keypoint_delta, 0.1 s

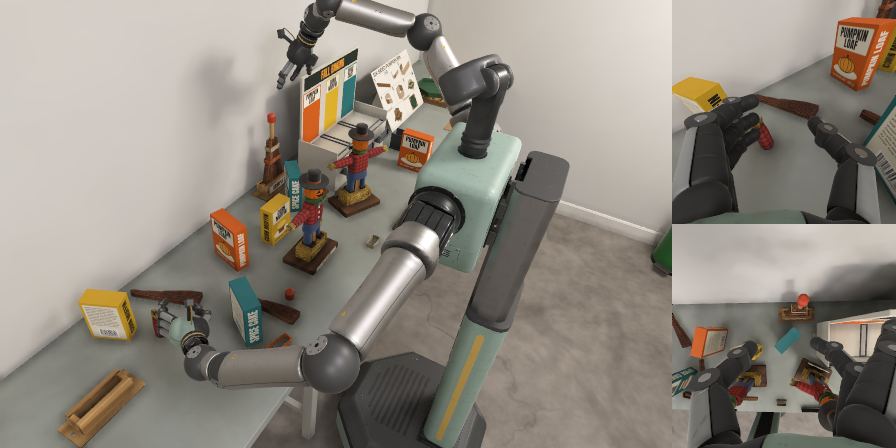R -119 611 1463, -38 91 17, 44 2 90, 62, tips 0 -41 145, 23 102 129, 0 39 147, -23 102 129. L -340 962 791, -45 28 84, 89 23 40, 57, tips 0 38 145, 23 -36 147, 0 -37 147, -23 -36 147. Base. Camera 1095, 4 63 77, 100 -6 0

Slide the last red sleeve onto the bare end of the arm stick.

R500500500498500496502500504t500500500i500500500m500500500r500500501 L517517468478497495492526480t500500500i500500500m500500500r500500500 B500500500
